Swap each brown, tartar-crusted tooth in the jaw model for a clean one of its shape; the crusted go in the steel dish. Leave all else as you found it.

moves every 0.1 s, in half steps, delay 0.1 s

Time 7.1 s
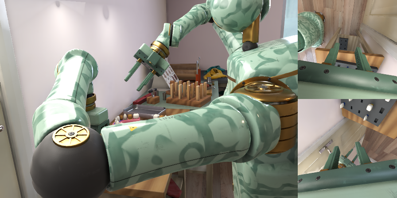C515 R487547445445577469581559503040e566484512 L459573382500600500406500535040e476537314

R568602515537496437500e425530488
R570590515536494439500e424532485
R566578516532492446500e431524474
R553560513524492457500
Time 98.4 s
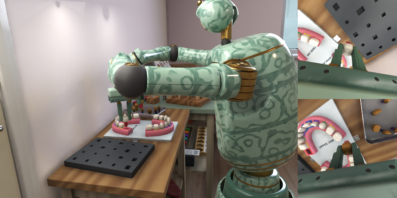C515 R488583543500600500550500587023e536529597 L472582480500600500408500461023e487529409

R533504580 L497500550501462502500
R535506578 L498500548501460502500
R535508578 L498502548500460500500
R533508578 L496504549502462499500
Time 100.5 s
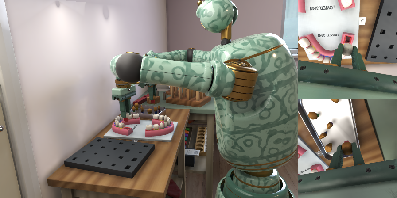C515 R502589577500600500550500586023e563536616 L471586501499600500450500414023e486525430

R500522500 L501528498501500498500
R500534500501500502500 L502538499
R502536499 L500534500502500499500
R502534499 L502528499
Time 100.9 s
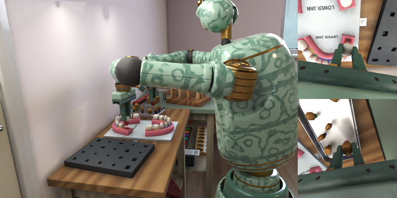C515 R502594577500600500550500586023e563539616 L471592501501600501450501414023e485529430

R502530499 L502526499
R502524499 L502526499
R502518499e500502500 L502524499
R500516500 L502528499
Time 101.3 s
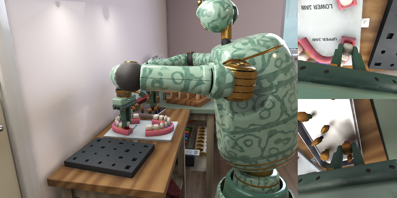C515 R502600577500600500550500586023e563541616 L471596501500600501450501413023e485532430

R498510501 L502526499
R500506500 L502520499
hold
hold
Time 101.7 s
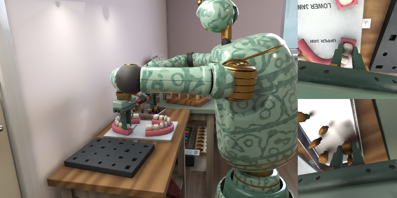C515 R502602577499600500550500586023e563542616 L471599501500600501450501413023e485534430

L502508499
R500500500499500498511 L502502499499500498511
hold
hold
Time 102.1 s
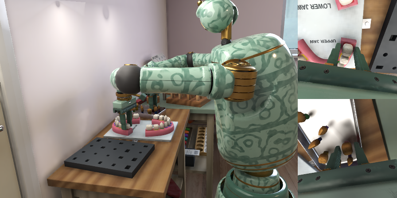C515 R502602577500600500550500586034e562542616 L471599501501600501450501413034e485534430

hold
R502496499 L502496499
R501484502 L502486499
R500468500 L500472500
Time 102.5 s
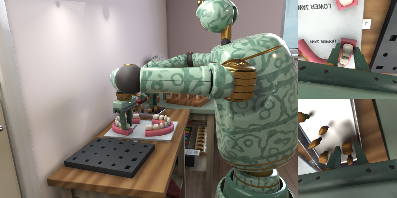C515 R502601577500600500550500586034e563541616 L471598501501600501450501413034e485533430

R502454499 L499460498
R504448499 L501456498
R508446498 L504450491
R514448496 L507444480
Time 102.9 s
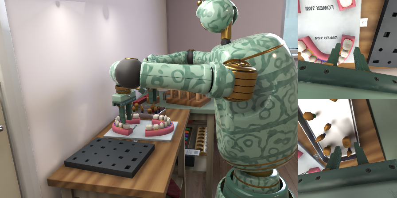C515 R502591577500600500550500586034e563536616 L471589500500600501450501413034e485527429

R517450494 L510444468
R521450493 L512448460
R521454494 L514456457
R521458494 L512462460
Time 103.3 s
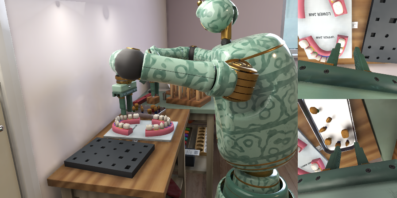C515 R506580576500600500550500586034e566532617 L473578492500600501450501413034e487520421

R517468495 L510472466
R512476497 L508480475
R506488498 L505490486
hold
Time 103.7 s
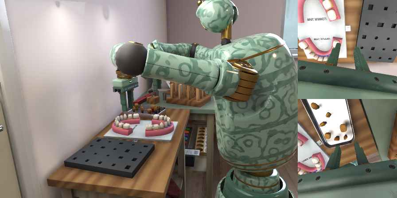C515 R509575575500600500550500586034e567529617 L475573487500600501450501413034e489517415

R502500499
hold
hold
hold
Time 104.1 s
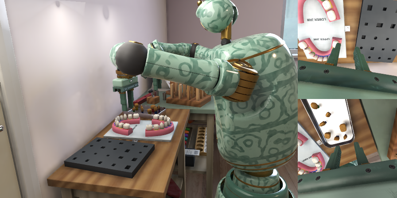C515 R509575575500600500550500586034e567529617 L475573487501600501450501413034e489517415

hold
hold
hold
hold
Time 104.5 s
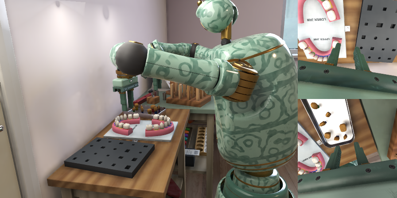C515 R509575575500600500550500586034e567529617 L475573487501600501450501413034e489517415

done
